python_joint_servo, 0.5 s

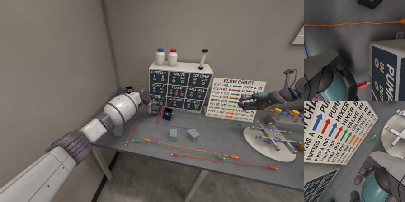R joints 43 54 15 96 81 -93 105, 697 -527 1043, 39 86 -32, 24 -44 -87, 7, tips 24 39 133, 26 78 136, 8 54 93. L joints 86 13 -58 64 68 -69 142, 910 -130 850, 25 -90 -37, 3 -37 93, 0, tips 24 -48 134, 28 -66 136, 9 -55 86. Torso joints 442. Base. Camera 222 -6 1414, 81 -6 -58, -7 -100 0
right.servo_j([0.755, 0.946, 0.260, 1.681, 1.407, -1.627, 1.826])
right.gripper.move(0.007)
right.move_thumb(0.024, 0.039, 0.133)
right.move_index(0.026, 0.078, 0.136)
right.move_middle(0.008, 0.054, 0.093)
left.servo_j([1.499, 0.224, -1.018, 1.124, 1.194, -1.196, 2.473])
left.gripper.move(0.000)
left.move_thumb(0.024, -0.048, 0.134)
left.move_index(0.028, -0.066, 0.136)
left.move_middle(0.009, -0.055, 0.086)
torso.move(0.442)
base.move(0.000, 0.000, 0.000)

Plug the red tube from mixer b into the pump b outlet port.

right.servo_j([0.755, 0.946, 0.259, 1.682, 1.407, -1.628, 1.827])
right.move_thumb(0.024, 0.038, 0.133)
right.move_index(0.026, 0.077, 0.135)
right.move_middle(0.008, 0.054, 0.092)
left.servo_j([1.512, 0.201, -1.016, 1.097, 1.191, -1.199, 2.472])
left.move_thumb(0.026, -0.057, 0.130)
left.move_index(0.030, -0.057, 0.131)
left.move_middle(0.009, -0.055, 0.083)
